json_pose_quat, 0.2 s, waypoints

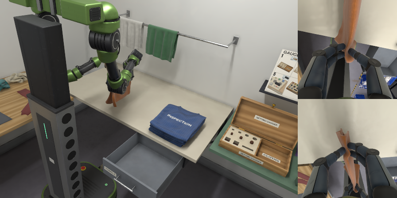R 561 1 1012, 0 0 -100, -3 -100 0, 4, tips 0 -12 145, 12 9 146, -12 10 146. L 381 -7 1012, 0 0 -100, 10 -99 0, 6, tips 0 10 144, 12 -13 145, -12 -12 145. Base. Camera -704 -974 1854, 72 44 -53, 56 -83 8
{"right": {"position": [0.561, 0.001, 1.012], "rotation": [0.001, 1.000, -0.013, 0.002], "gripper": 0.004, "thumb": [0.000, -0.012, 0.145], "index": [0.012, 0.009, 0.146], "middle": [-0.012, 0.010, 0.146]}, "left": {"position": [0.381, -0.007, 1.012], "rotation": [0.002, 0.999, 0.052, 0.000], "gripper": 0.006, "thumb": [0.000, 0.010, 0.144], "index": [0.012, -0.013, 0.145], "middle": [-0.012, -0.012, 0.145]}, "base": [0.000, 0.000, 0.000]}

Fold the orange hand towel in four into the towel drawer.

{"right": {"position": [0.559, -0.001, 1.045], "rotation": [0.001, 0.999, -0.042, 0.001], "gripper": 0.000, "thumb": [0.000, 0.004, 0.137], "index": [0.012, -0.004, 0.141], "middle": [-0.012, -0.003, 0.140]}, "left": {"position": [0.378, -0.005, 1.044], "rotation": [0.002, 0.998, 0.056, -0.001], "gripper": 0.000, "thumb": [0.000, -0.003, 0.138], "index": [0.012, -0.002, 0.141], "middle": [-0.012, -0.001, 0.141]}}
